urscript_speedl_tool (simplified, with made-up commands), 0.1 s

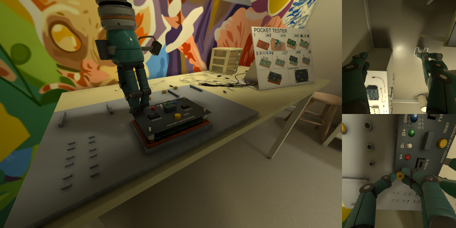R -88 130 264, 3 100 -2, 64 -3 -76, 10, tips 0 -14 145, 12 13 147, -12 13 147. L -557 -180 -146, 0 100 0, 86 0 52, 126, tips 0 75 145, 12 -74 147, -12 -74 147. Base. Head -31 31. Camera 206, 0 51 86, 100 0 0

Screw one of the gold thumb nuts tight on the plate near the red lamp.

right: speedl(in_tool([0.006, -0.003, 0.000, -0.01, -0.08, 2.28]), a=5)
right: rq_move(255)
right: set_thumb([0.000, 0.000, 0.000])
right: set_index([0.000, 0.000, 0.000])
right: set_middle([0.000, 0.000, 0.000])
left: speedl(in_tool([0.000, 0.000, 0.000, 0.00, 0.00, 0.00]), a=5)
left: rq_move(0)
left: set_thumb([0.000, 0.000, 0.000])
left: set_index([0.000, 0.000, 0.000])
left: set_middle([0.000, 0.000, 0.000])
set_base([0.000, 0.000, 0.00])
set_head([0.00, 0.00])
